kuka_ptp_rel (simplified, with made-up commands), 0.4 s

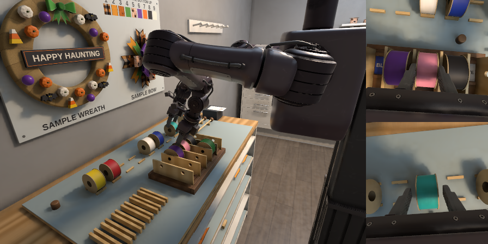R joints 96 26 -122 69 -47 -3 -43, 684 -197 92, 41 0 -91, 0 -100 0, 60. L joints 101 14 -116 106 -65 -21 0, 492 24 116, 42 0 -91, 0 -100 0, 40. Torso joints 811. Base. Camera 72 709 527, 47 -80 -37, -87 -50 -3

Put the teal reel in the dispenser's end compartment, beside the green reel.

R: PTP_REL {A1 -0.27, A2 -0.39, A3 -0.06, A4 -0.27, A5 0.04, A6 -0.34, A7 0.05}
R: GRIP(20.2)
L: PTP_REL {A1 -0.23, A2 -0.04, A3 -0.32, A4 -0.31, A5 0.54, A6 -0.20, A7 -0.29}
L: GRIP(55.2)
